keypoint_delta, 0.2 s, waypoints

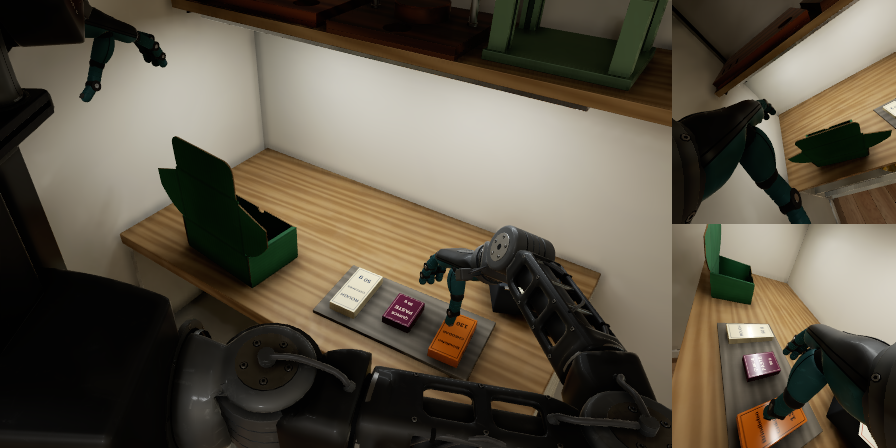R 184 684 699, -21 98 0, -29 -7 96, 86, tips 15 -4 124, 21 97 126, 4 97 125, -13 98 121. L -347 349 857, 0 100 0, -45 0 -89, 96, tips 15 36 106, 21 -130 107, 4 -130 108, -13 -130 104. Base. Camera 778, 0 60 80, 100 0 0

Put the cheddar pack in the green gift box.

R505501500519500494481500489t500500500i500500500m500500500 L500500500t500500500i500500500m500501500r500500500 B500500500
